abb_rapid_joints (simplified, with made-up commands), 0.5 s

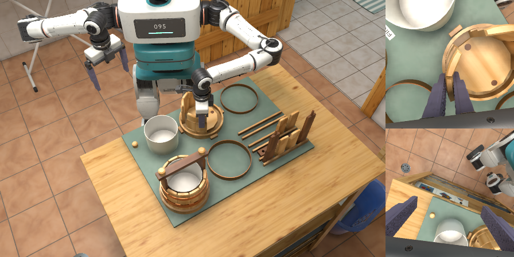R joints 115 49 -81 118 -61 106 31, 340 -190 279, 0 0 -100, -69 73 0, 128. L joints 90 40 -88 105 -90 92 -25, 445 156 104, 1 0 -100, -100 1 -1, 14. Torso joints 385. Base. Camera 1320 127 1282, -58 -1 -81, 2 100 -2
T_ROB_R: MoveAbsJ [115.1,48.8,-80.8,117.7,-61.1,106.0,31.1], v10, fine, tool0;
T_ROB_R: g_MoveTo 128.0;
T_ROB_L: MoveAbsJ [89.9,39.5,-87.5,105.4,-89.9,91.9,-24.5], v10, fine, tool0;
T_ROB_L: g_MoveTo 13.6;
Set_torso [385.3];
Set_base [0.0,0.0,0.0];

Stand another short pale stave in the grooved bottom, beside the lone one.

T_ROB_R: MoveAbsJ [115.1,48.7,-80.8,117.7,-61.1,106.0,31.0], v10, fine, tool0;
T_ROB_L: MoveAbsJ [89.8,39.5,-87.6,105.4,-90.0,91.8,-24.8], v10, fine, tool0;
T_ROB_L: g_MoveTo 29.6;
Set_base [-0.1,-0.1,0.0];
